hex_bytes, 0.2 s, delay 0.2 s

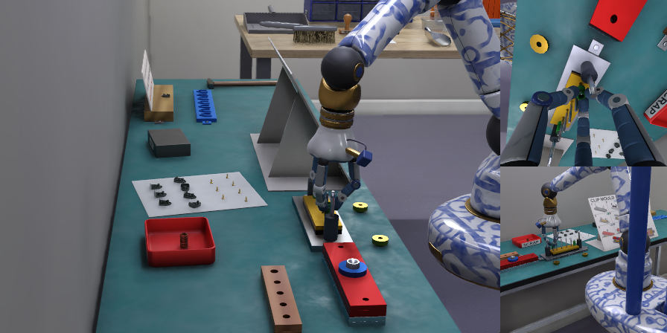R 153 549 1353, -5 100 0, -100 -5 -1, 8, tips 0 -16 147, 8 5 147, -9 5 148. Base. Camera 623, 1 34 94, 100 -2 0

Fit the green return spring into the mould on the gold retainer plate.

8007FD842800800800FFF800800800800800800800800800800800800
